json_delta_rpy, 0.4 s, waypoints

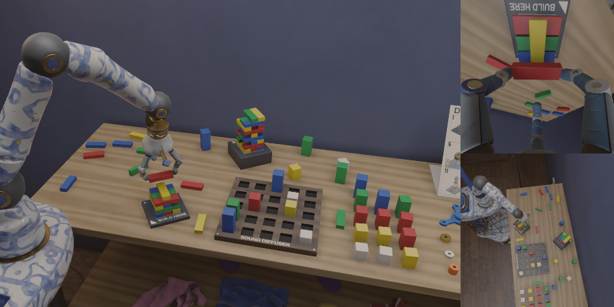R 420 -248 129, 20 15 -97, -11 98 14, 82, tips 0 -52 147, 42 25 147, -40 23 147. Base. Camera -642 -711 915, 82 18 -54, 22 -98 0

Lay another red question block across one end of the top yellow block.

{"arm": {"position": {"x": 0.1, "y": -0.1, "z": -4.6}, "grip": 0.55, "thumb": {"thumb_x": 0.0, "thumb_y": 2.5, "thumb_z": 0.1}, "index": {"index_x": -2.2, "index_y": -3.6, "index_z": 0.3}, "middle": {"middle_x": -0.1, "middle_y": -0.1, "middle_z": 0.0}}, "base": {"forward": 0.0, "left": 0.1, "turn_left": 0.0}}
